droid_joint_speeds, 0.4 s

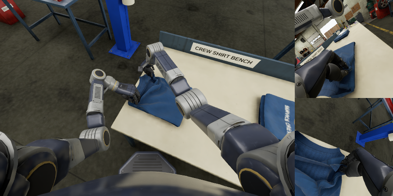R joints -14 55 -17 34 14 -67 -28, 634 -19 50, -8 -34 -94, 66 69 -30, 0, tips 15 41 125, 22 53 127, 2 51 125, -13 47 122, -27 49 109. L joints -3 27 14 61 53 -108 -96, 436 66 50, -17 -38 -91, 11 91 -40, 0, tips 14 -37 124, 21 -52 126, 2 -50 126, -12 -47 122, -27 -49 110. Torso joints 641. Base. Head 0 60. Camera 101 0 685, 49 0 -87, 0 -100 0

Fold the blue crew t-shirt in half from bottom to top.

[-0.03, 0.02, 0.00, -0.09, 0.00, 0.06, 0.01, 1.00, 0.000, 0.000, 0.000, 0.000, 0.000, 0.000, 0.000, 0.000, 0.000, 0.000, 0.000, 0.000, 0.000, 0.000, 0.000, 0.03, 0.01, 0.01, -0.05, -0.01, 0.01, -0.04, 1.00, 0.000, 0.000, 0.000, 0.000, 0.000, 0.000, 0.000, 0.000, 0.000, 0.000, 0.000, 0.000, 0.000, 0.000, 0.000, 0.000, 0.000, 0.000, 0.000, 0.00, 0.00]
